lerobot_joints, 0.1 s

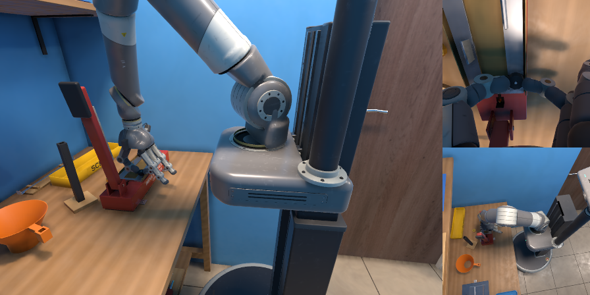R joints -23 37 -43 127 38 39 119, 461 -111 78, 0 0 -100, -99 11 0, 18, tips 0 -22 157, 30 110 169, 0 19 159, -30 106 171. Torso joints 811. Base. Camera 85 561 511, 11 -90 -43, -99 -12 -1
{"j1.pos": -22.8, "j2.pos": 37.0, "j3.pos": -43.2, "j4.pos": 127.5, "j5.pos": 38.3, "j6.pos": 38.6, "j7.pos": 119.4, "grip.pos": 12, "thumb_x.pos": 0.0, "thumb_y.pos": -22.0, "thumb_z.pos": 157.2, "index_x.pos": 30.3, "index_y.pos": 109.6, "index_z.pos": 169.2, "middle_x.pos": 0.0, "middle_y.pos": 19.0, "middle_z.pos": 159.2, "ring_x.pos": -30.3, "ring_y.pos": 106.4, "ring_z.pos": 171.2, "t1.pos": 811.0, "forward.pos": 0.0, "left.pos": 0.0, "turn_left.pos": 0.0}

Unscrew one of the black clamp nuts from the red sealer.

{"j1.pos": -18.0, "j2.pos": 34.8, "j3.pos": -37.8, "j4.pos": 127.4, "j5.pos": 33.5, "j6.pos": 35.8, "j7.pos": 103.0, "grip.pos": 2, "thumb_x.pos": 0.0, "thumb_y.pos": -11.5, "thumb_z.pos": 152.2, "index_x.pos": 30.3, "index_y.pos": 109.5, "index_z.pos": 168.9, "middle_x.pos": 0.0, "middle_y.pos": 2.1, "middle_z.pos": 150.7, "ring_x.pos": -30.3, "ring_y.pos": 108.5, "ring_z.pos": 169.6, "t1.pos": 810.9, "forward.pos": 0.0, "left.pos": 0.0, "turn_left.pos": 0.0}
